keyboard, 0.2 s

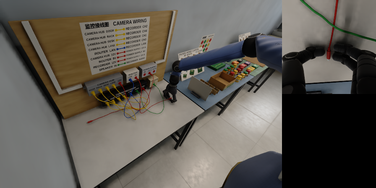R 313 818 837, 5 99 10, -50 -6 86, 20, tips 0 -22 159, 15 20 160, -15 20 160. Base. Camera 822, 4 68 74, 100 -6 0

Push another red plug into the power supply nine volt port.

> f3 x11 thumb 0 6 0 index 0 -5 0 middle 0 -5 0
